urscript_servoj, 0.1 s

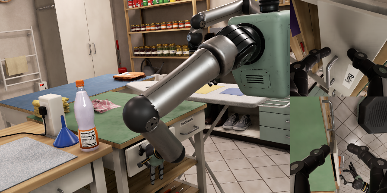R joints 119 40 -116 112 -70 20 -19, 498 -175 1005, 0 10 -99, -100 0 0, 28, tips 0 -24 145, 23 103 129, 0 22 147, -23 102 129. L joints 43 66 -110 117 44 -31 -115, 492 243 778, 84 -23 -49, 51 1 86, 27, tips 0 24 145, 23 -103 129, 0 -21 146, -23 -103 129. Torso joints 724. Base. Camera -382 1098 1347, 68 -70 -24, -73 -67 -10
servoj([2.0849, 0.6907, -2.0230, 1.9548, -1.2185, 0.3509, -0.3247]) # right
rq_move(198) # right
set_thumb([0.000, -0.024, 0.145]) # right
set_index([0.023, 0.103, 0.129]) # right
set_middle([0.000, 0.022, 0.147]) # right
set_ring([-0.023, 0.102, 0.129]) # right
servoj([0.7443, 1.1433, -1.9239, 2.0366, 0.7607, -0.5330, -2.0018]) # left
rq_move(200) # left
set_thumb([0.000, 0.024, 0.145]) # left
set_index([0.023, -0.103, 0.129]) # left
set_middle([0.000, -0.021, 0.146]) # left
set_ring([-0.023, -0.103, 0.129]) # left
set_torso([0.724])
set_base([0.000, 0.000, 0.0000])

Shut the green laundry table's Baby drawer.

rq_move(197) # right
set_middle([0.000, 0.023, 0.147]) # right
servoj([0.7492, 1.1218, -1.9090, 2.0185, 0.7595, -0.5625, -2.0039]) # left
rq_move(194) # left
set_thumb([0.000, 0.026, 0.147]) # left
set_index([0.023, -0.102, 0.130]) # left
set_middle([0.000, -0.021, 0.147]) # left
set_ring([-0.023, -0.102, 0.129]) # left
set_base([0.000, 0.000, -0.0001])
